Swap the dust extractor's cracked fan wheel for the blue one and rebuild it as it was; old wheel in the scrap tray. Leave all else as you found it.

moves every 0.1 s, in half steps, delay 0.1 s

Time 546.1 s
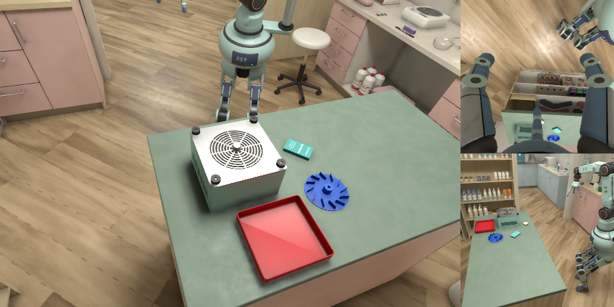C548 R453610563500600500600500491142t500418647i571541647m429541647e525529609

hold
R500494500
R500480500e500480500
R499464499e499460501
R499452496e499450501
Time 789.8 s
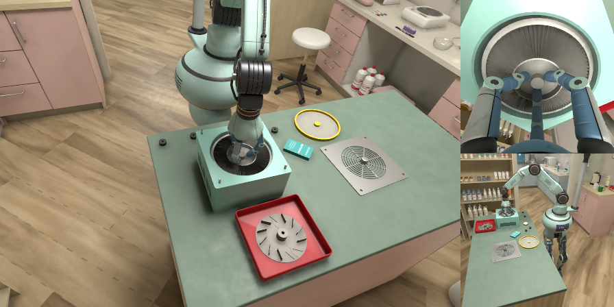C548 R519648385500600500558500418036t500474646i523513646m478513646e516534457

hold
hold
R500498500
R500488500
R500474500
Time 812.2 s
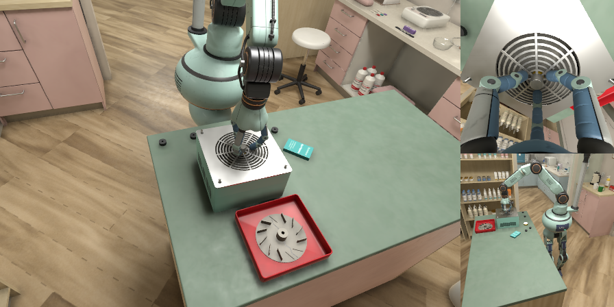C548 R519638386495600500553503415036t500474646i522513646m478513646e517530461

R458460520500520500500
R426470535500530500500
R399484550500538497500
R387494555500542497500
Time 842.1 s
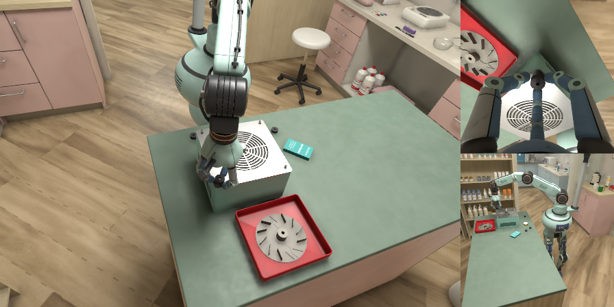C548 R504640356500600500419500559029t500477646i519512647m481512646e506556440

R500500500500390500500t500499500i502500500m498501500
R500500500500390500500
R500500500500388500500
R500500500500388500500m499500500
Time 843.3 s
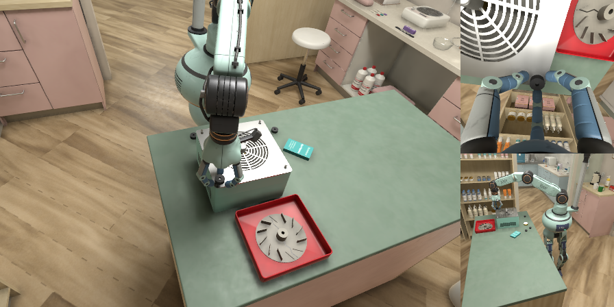C548 R504640356500600500519500402032t500476646i521512647m479512646e506556441

R500500500501386501500t500504500i495497500m504498500
R500500500501388501500
R500500500500394500500t500504500m504498500
R500500500500434500500t500504500i495497499m504497500
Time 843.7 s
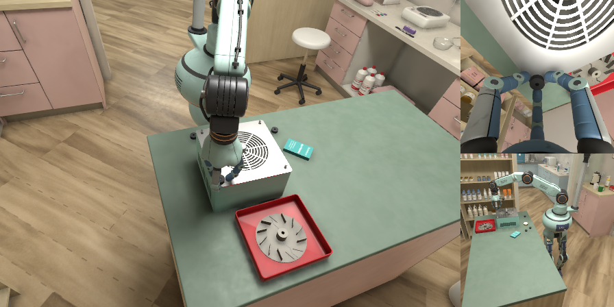C548 R504640356500600500585500448025t500479646i517510647m482511647e506556440

R500500500500476500500t500504500i499499499m504497500
Rt500502500m504497500
R500500500t500503499i496496498m504498498
R500500500500508500500t500507497i490493495m509495495
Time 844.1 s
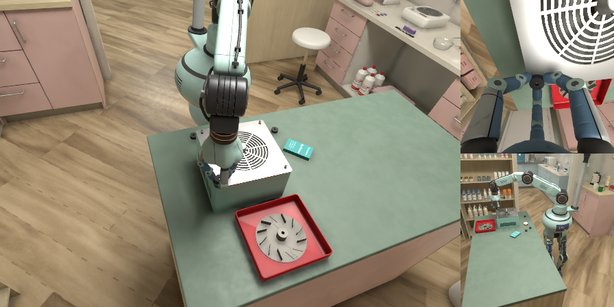C548 R504640356500600500594500466022t500481647i516511647m484509647e507556440

R500500500500546500500t500509495i487491493m511494493
R500500500500588500500i488492494
R500500500500606500500
R501498501500610500500t500510496i487492493m510492494
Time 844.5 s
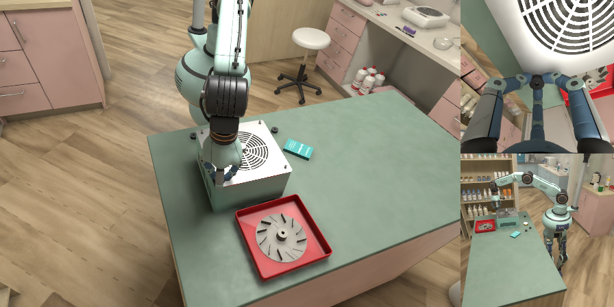C548 R504640356500600500571500429019t500482646i515509646m486510646e507556440

R501498501500614500500t500511495i485492492m512491493
R501498501500612500500t500512495i484491491m514490492
R501498501499612499500
R501498501497614500500
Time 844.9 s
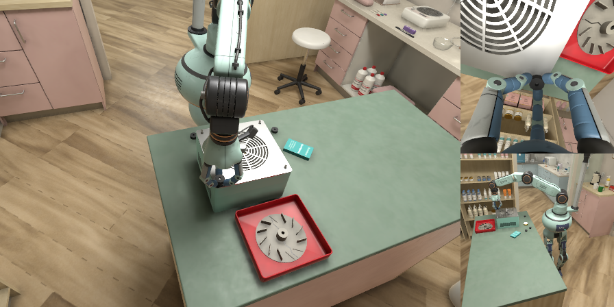C548 R504640356500600500495500400019t500482646i514510646m485510646e506556440

R501498501500614500500m514489492
R501498501500612500500
R501498501500610500500
R501498501500612500500
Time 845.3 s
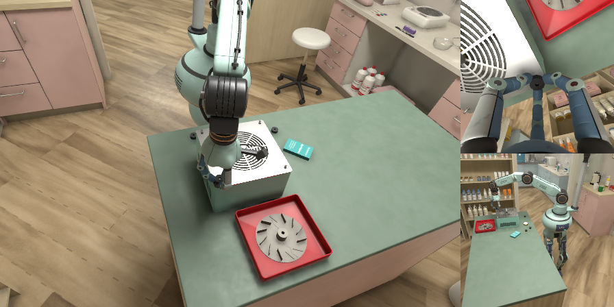C548 R503640356500600500422500437019t500482646i514510646m485510646e507556440

R501498501500612500500
R501498501499612501500
R503498500499612501500
R503498500499614499500
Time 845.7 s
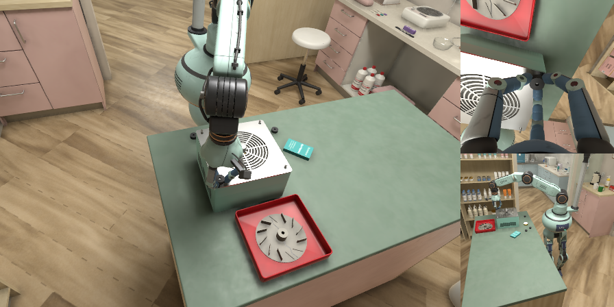C548 R503640356499600500401499516019t500482646i514510646m486509646e507556440

R503498500499612499500
R503498500500612500500
R503498500499610501500
R501498499499604501500m512487492
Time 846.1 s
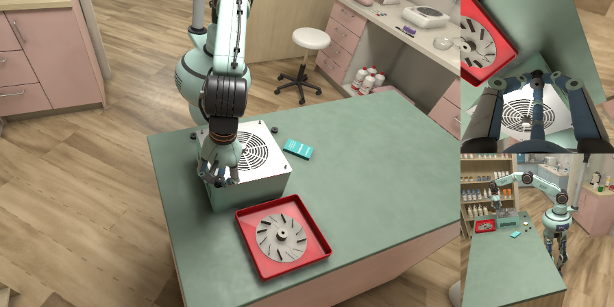C548 R504640356500600500445500583019t500482646i515508646m487510646e507556440

R501498499500568500500
Rt500512494i481494491m509485492
hold
Ri480496491m508484492
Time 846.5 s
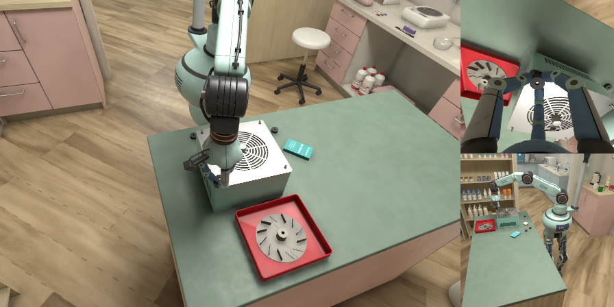C548 R504640356500600500481500598019t500482646i517507646m488511646e507556440

Rt500509496i486495494m508491495
Rt500503499i495499498m502496498
Rt500499500i501500500m499500500
Rt500497500i503501500m497501500
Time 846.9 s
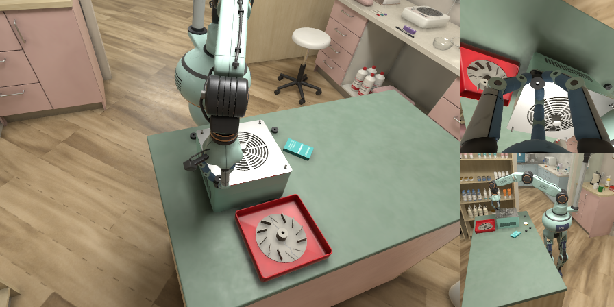C548 R504640356500600500481500598022t500481646i518508647m487513646e507556440

Rt500495500i504502500m496502500
Rt500493500i505504499m492501500
Rt500495500i503504499m492500500
Ri501503500
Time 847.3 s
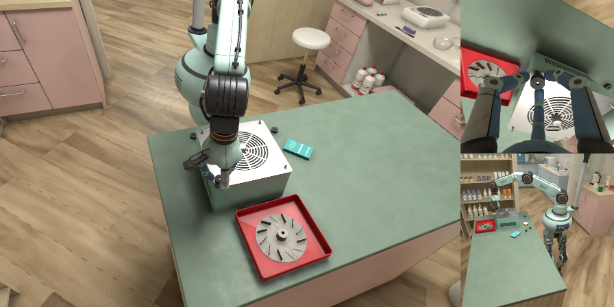C548 R504640356500600500481500598033t500475646i522511646m481514646e507556440

R500498500m497499500
R500490500
R499478501500498500500
R495466513500484500500
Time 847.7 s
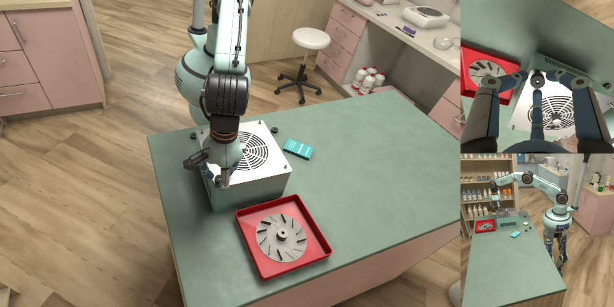C548 R504638356500600500481500598035t500474646i522512647m478513646e506555441

R492460529500466500500
R479468563500442500500
R468482595500420500500
R461492612500412500500
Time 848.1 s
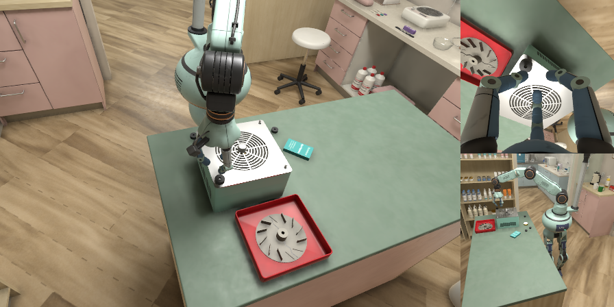C548 R499631368500600500444500583035t500474646i522512647m478513646e505540451

R463496616501410501500
R463500616503408500500
R463502613503408500500
R461504612503410500500
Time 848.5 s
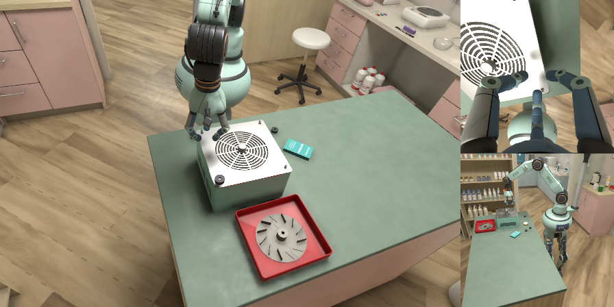C548 R491631393500600499404500529035t500474646i522512647m478513646e503524468

R463510613503410500500
R463522610503410500500
R465538606501408501500
R471562589501410501500
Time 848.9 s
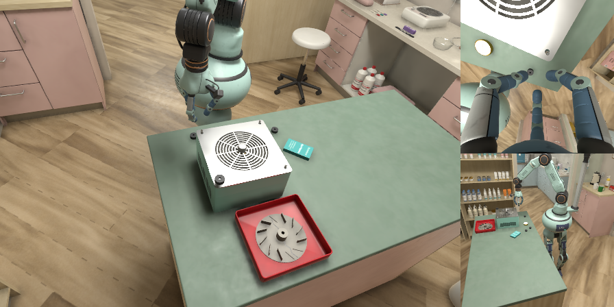C548 R483636417500600499407500462035t500474646i522512647m478513646e501515481

R477582570503410500500
R486600540503408500500
R494606517501414501500
R498588504501448501500
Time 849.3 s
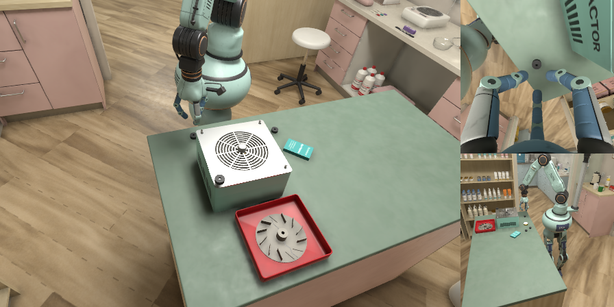C548 R480656427500600500450500413035t500474646i522512647m478513646e496520473

R501562501500482500500
R500532500
R500510500
R500500500500500500500
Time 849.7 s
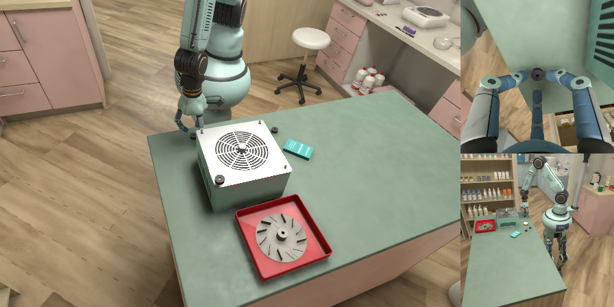C548 R480664427500600500457500410035t500474646i522512647m478513646e495525467

hold
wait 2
R500516497
R500532497
R499534499
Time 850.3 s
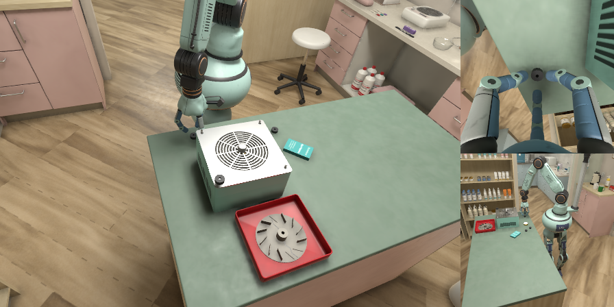C548 R480667427500600500457500410035t500474646i522512647m478513646e494527464

R500526500
R500514500
hold
hold
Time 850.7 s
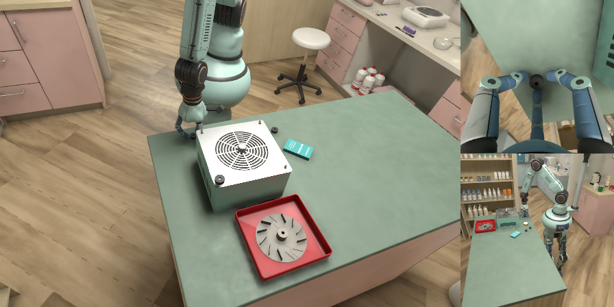C548 R480671427500600500457500410035t500474646i522512647m478513646e493530462

Rt500504501i495498500m503498501
hold
Rt500504500i495498500m504498500
Rt500506500i495497500m505497500
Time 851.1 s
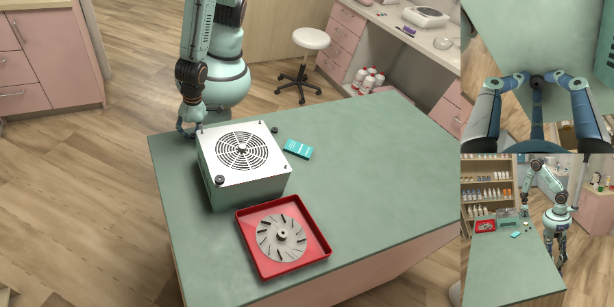C548 R480671427500600500457500410028t500478647i518511647m480511647e493530462

Rt500506500i496497500m505497500
Ri496497500
Rt500502499i497498499m503498499
Rt500507496i490494495m509494495
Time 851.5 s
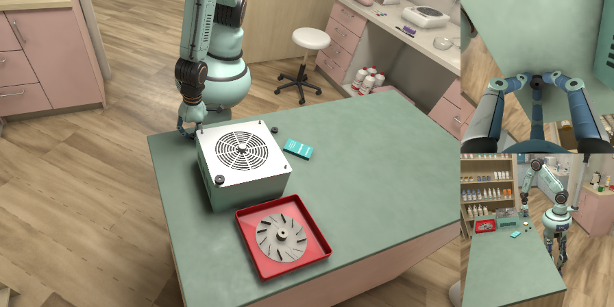C548 R480671427500600500457500410022t500481648i516509648m483510648e494529462

Rt500512494i485491491m515491491
Rt500514493i483490490m517490490
Rt500513494
Ri484492491m516491491
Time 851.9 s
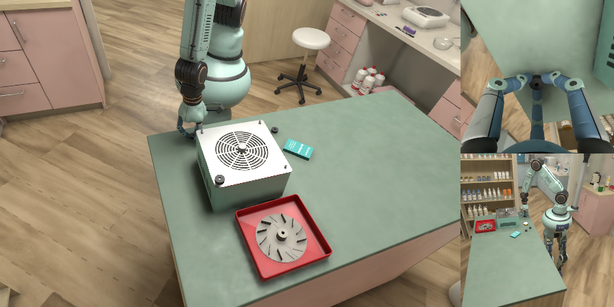C548 R480671427500600500457500410019t500483646i515508646m484509646e493530462

hold
hold
R500488500
R500472500
R500448500
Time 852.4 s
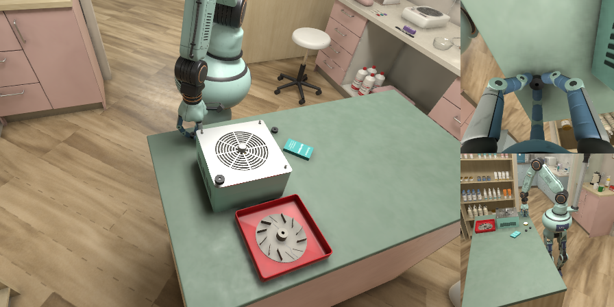C548 R480668427500600500457500410019t500483646i514508646m484509646e494528464

R500428497500492500500
R500420497500456500500
R502424496500418500500
R502428493501398501500i484496492m516489490
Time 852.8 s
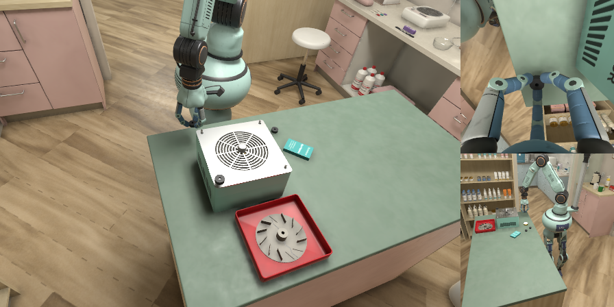C548 R480653426500600500487500401018t500484646i514505645m483511647e497519475

R503428492501390501500
R505430487501390499500t500510495i485499493m516488490
R505432485501390499500
R507434478500388500500
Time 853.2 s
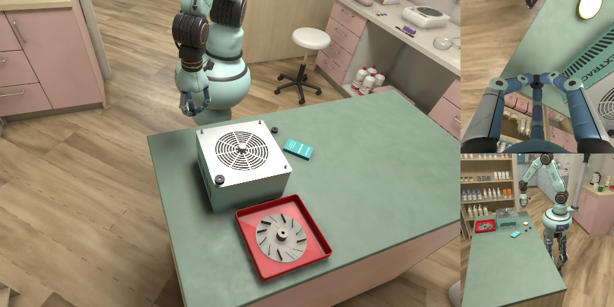C548 R481637424500600500564500423018t500484646i513506645m482510647e500514484

R511438471501390501500
R516448458501390501500
R519462447500388500500i486499494m518488490
R519482439500388500500
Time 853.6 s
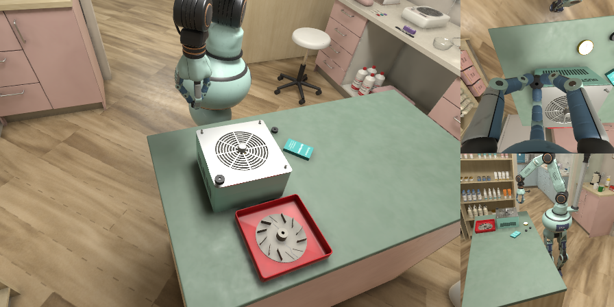C548 R484626415500600500600500495018t500484646i512506645m482510647e502513485

R522498436500388500500
R521508440500392500500
R519514447500392500500
R514522465500404500500
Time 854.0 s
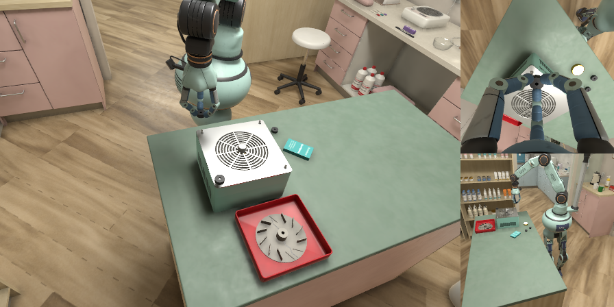C548 R488627402500600500572500569018t500484646i512507645m482510647e503518475

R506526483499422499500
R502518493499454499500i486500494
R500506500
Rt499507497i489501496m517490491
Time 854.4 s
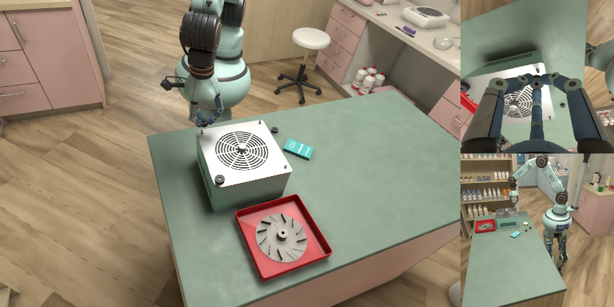C548 R489630400500600500542500591018t500485646i512508645m481510647e503520472

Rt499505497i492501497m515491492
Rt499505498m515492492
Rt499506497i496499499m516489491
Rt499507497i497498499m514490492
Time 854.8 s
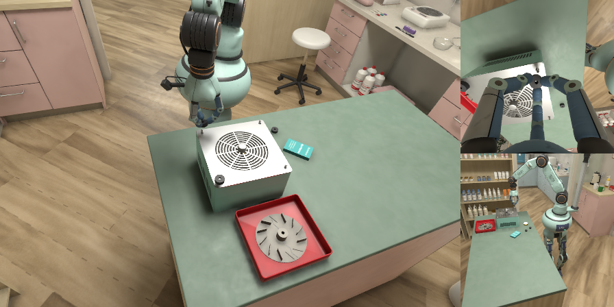C548 R489630400500600500542500591005t500488644i506509643m492504641e503520472

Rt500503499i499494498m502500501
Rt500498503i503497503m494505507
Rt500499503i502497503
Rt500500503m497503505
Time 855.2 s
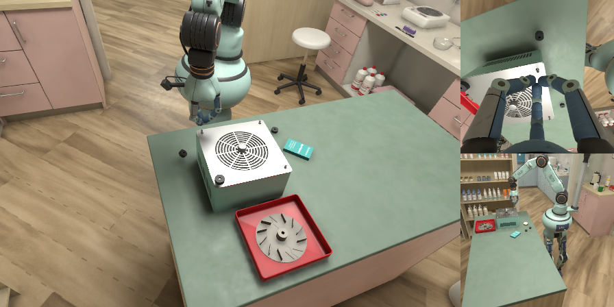C548 R489630400500600500542500591007t500488646i509506646m490506646e503520472

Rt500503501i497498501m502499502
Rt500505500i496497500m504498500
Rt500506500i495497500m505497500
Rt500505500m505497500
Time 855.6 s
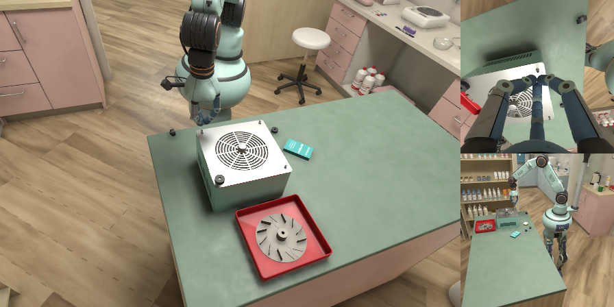C548 R489630400500600500542500591001t500492647i507504647m492504647e503520472

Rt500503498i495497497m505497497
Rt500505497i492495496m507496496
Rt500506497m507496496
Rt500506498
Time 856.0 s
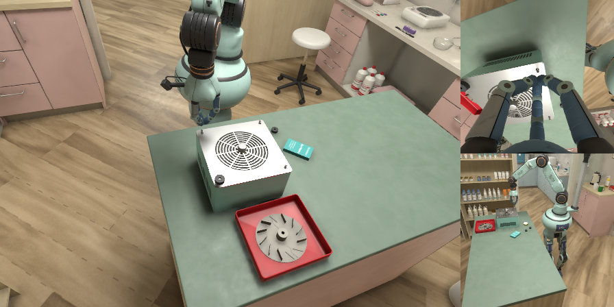C548 R489630400500600500542500591000t500492647i506503648m493504647e503520472

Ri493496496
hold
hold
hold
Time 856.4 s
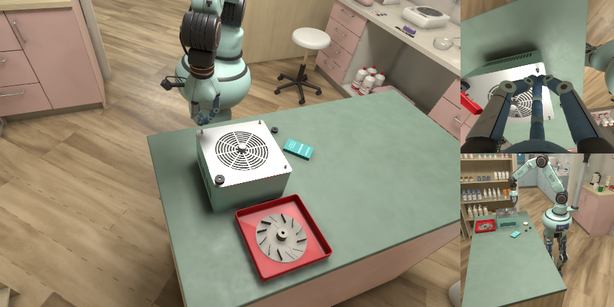C548 R489630400500600500542500591000t500493647i506503648m493504648e503520472

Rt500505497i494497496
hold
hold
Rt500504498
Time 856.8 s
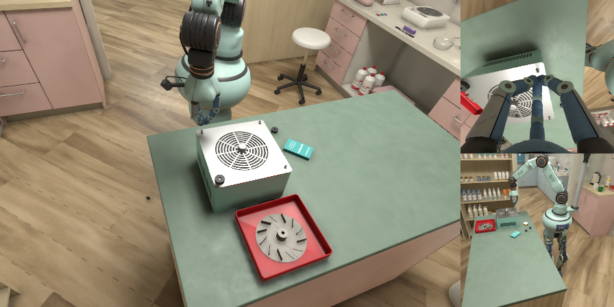C548 R489630400500600500542500591000t500493647i506504647m493504648e503520472

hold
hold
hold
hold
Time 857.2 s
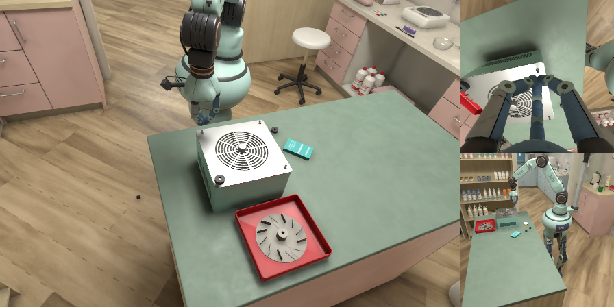C548 R489630400500600500542500591000t500493647i506504647m493504648e503520472

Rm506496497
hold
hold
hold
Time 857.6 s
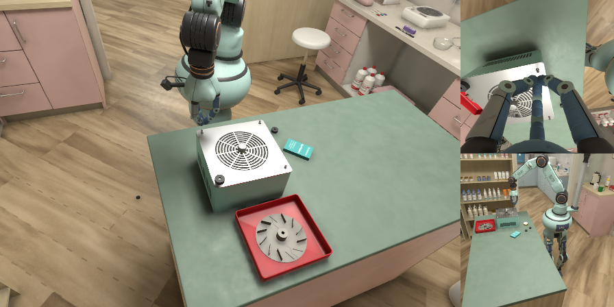C548 R489630400500600500542500591000t500493647i506504647m493504648e503520472

R487498518503510506500t500502498i495498497m504497497
R472498537505524509500t500493499i504503499m496502498
R461496552507534510500t500482500i516509500m484508499
R454494559509538513500t500477500i521512500m480512500
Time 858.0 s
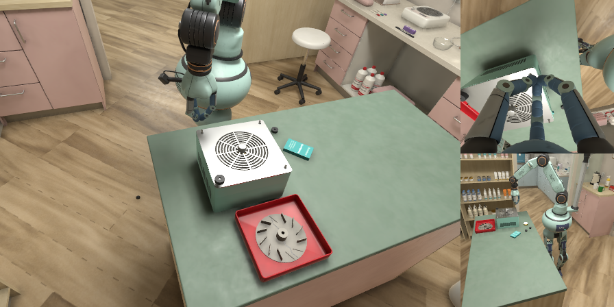C548 R484630407495600503555500583008t500486646i509506647m490505646e502518476

R446494569509544516500
R443494574511548517500t500491500m490506500
R439494581512550519500
R437494582513552520500i501501500
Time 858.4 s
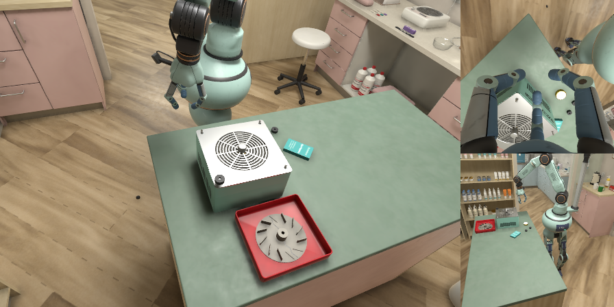C548 R472629423486598514580503560046t500469647i527516647m474515647e500515482

R436494584513554520500t500501500i500500499m500501500
R434494582512554519500
R437494580512552519500
R439494578512550519500
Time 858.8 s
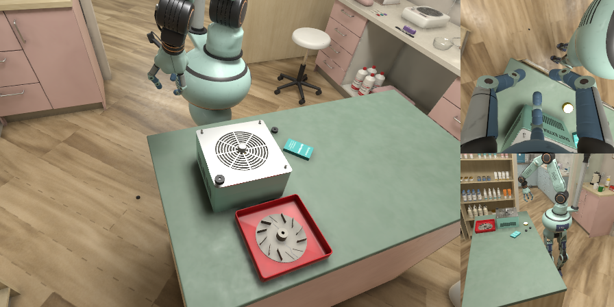C548 R458627441482594528596511524046t500469647i527516646m473516647e496513486

R443494571512546516500
R448494564511542515500
R457496553509534513500
R467498544508526512500
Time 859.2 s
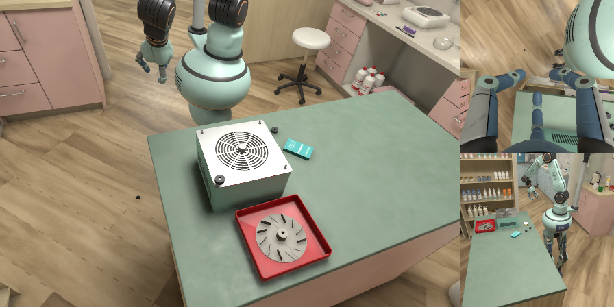C548 R447626456483590541598521495046t500469647i527516646m473516647e491513488

R481498526504516507500
R494500508503506503500
R500500500
hold
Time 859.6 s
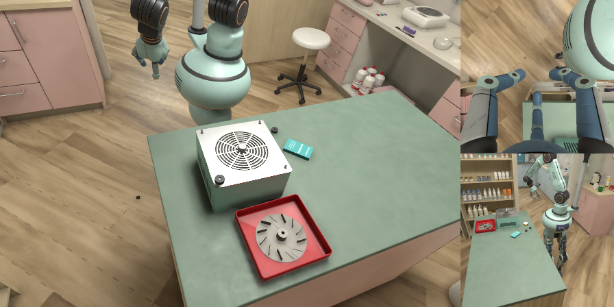C548 R444626459483588544596524488046t500469647i527516646m473516647e490513488

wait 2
B499500499
B497500494
B495500487
B492500480
